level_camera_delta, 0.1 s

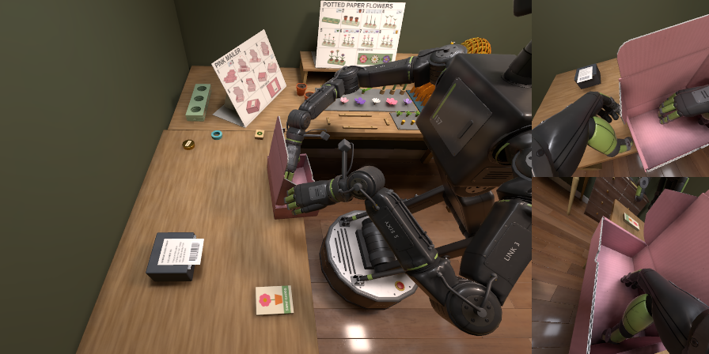R 106 737 601, -2 100 -1, -31 -2 -95, 96, tips 16 -7 123, 21 106 124, 4 105 125, -12 107 122, -28 103 103. L 122 607 422, -2 92 40, 99 -3 12, 44, tips 15 -18 125, 20 -79 126, 4 -76 125, -12 -77 122, -28 -79 110. Base. Camera 1533, 2 77 63, 100 -2 0

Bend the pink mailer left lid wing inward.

R504517506503498497499t495500499i500500500m501503501r500500500l500501499 L507500532506501500498t500500500i501504499m500500500r500500500l500500500 B500500500
